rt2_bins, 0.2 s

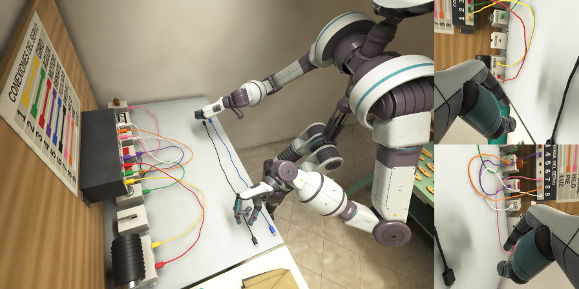R 618 -142 118, 50 -55 -67, 76 65 4, 11, tips 22 36 153, 24 81 155, 9 54 93. L 417 435 97, 7 75 -66, -100 6 -5, 12, tips 22 -36 153, 23 -81 155, 9 -54 93. Base. Camera 647 699 869, -12 -64 -76, -99 2 14

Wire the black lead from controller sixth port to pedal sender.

0 114 115 114 127 127 100 233 128 128 128 128 128 128 128 128 128 108 144 122 129 129 156 231 128 128 128 128 128 128 128 128 128 128 128 128
